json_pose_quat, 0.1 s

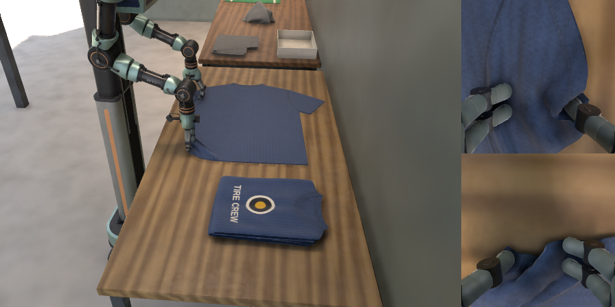R 257 -179 17, 1 0 -100, -16 99 0, 47, tips 0 -32 144, 12 32 146, -12 32 145. L 174 232 17, 1 0 -100, -100 7 -1, 52, tips 0 35 145, 12 -34 146, -12 -34 146. Base. Camera 628 -1482 924, -13 81 -58, 99 16 0
{"right": {"position": [0.257, -0.179, 0.017], "rotation": [0.003, -0.078, 0.997, 0.001], "gripper": 0.047, "thumb": [0.000, -0.032, 0.144], "index": [0.012, 0.032, 0.146], "middle": [-0.012, 0.032, 0.145]}, "left": {"position": [0.174, 0.232, 0.017], "rotation": [0.005, -0.682, 0.731, -0.002], "gripper": 0.052, "thumb": [0.000, 0.035, 0.145], "index": [0.012, -0.034, 0.146], "middle": [-0.012, -0.034, 0.146]}, "base": [0.000, 0.000, 0.000]}

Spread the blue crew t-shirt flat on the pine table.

{"right": {"position": [0.255, -0.177, 0.015], "rotation": [0.000, -0.079, 0.997, 0.000], "gripper": 0.000, "thumb": [0.000, -0.001, 0.134], "index": [0.012, 0.007, 0.140], "middle": [-0.012, 0.007, 0.139]}, "left": {"position": [0.176, 0.232, 0.015], "rotation": [0.001, -0.682, 0.731, 0.001], "gripper": 0.000, "thumb": [0.000, 0.002, 0.133], "index": [0.012, -0.008, 0.139], "middle": [-0.012, -0.008, 0.139]}}
